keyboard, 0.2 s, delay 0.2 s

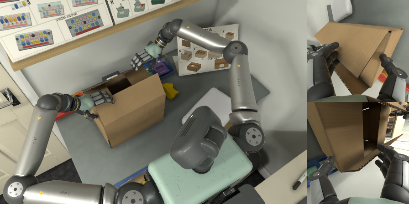R -52 936 841, -58 72 -37, -61 -69 -39, 110, tips 0 -69 143, 23 54 146, 0 59 146, -23 54 147. L -229 936 598, 58 72 38, -61 69 -39, 106, tips 0 66 143, 23 -54 147, 0 -58 146, -23 -54 147. Camera 1258, 0 83 56, 100 -1 0

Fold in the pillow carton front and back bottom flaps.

R> d4 i1 l2 x17 index 0 2 0 middle 0 1 0 ring 0 3 0 L> a4 f1 s1 k1 j2 x1 thumb 0 -1 1 index 0 -3 0 middle 0 -3 0 ring 0 -2 0
